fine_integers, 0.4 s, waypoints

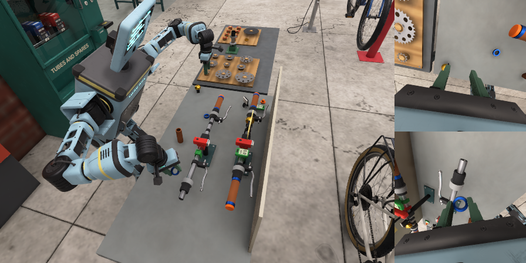R 510 -376 227, 20 30 -93, -81 -48 -33, 33. L 430 377 221, 0 -1 -100, 1 -100 1, 46. Base. Camera 801 -831 987, -25 65 -72, 95 30 -6
50956,-37567,22706,-24297,13352,-486,3284,43021,37735,22098,31346,168,78,4624,0,0,0

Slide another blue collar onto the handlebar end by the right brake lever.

51305,-44842,19280,-19943,10660,2281,2289,43037,37757,22084,31353,168,71,4624,-1,17,2
